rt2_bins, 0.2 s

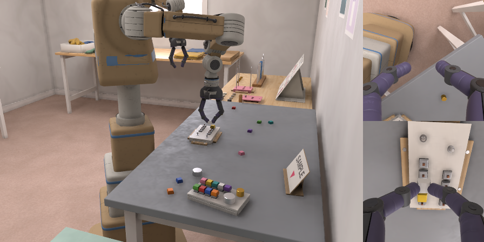R 315 -168 917, 0 0 -100, -82 57 0, 9, tips 0 -13 145, 0 13 146. L 306 321 1062, 0 1 -100, 94 33 0, 32, tips 0 24 147, 0 -24 147. Base. Camera -132 -1377 1378, 24 91 -34, 97 -26 -1

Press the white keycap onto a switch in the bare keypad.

0 128 128 128 128 128 128 255 128 128 128 128 128 128 128 128 128 128 128 128 191 128 128 128 128 128 128 128 128 128
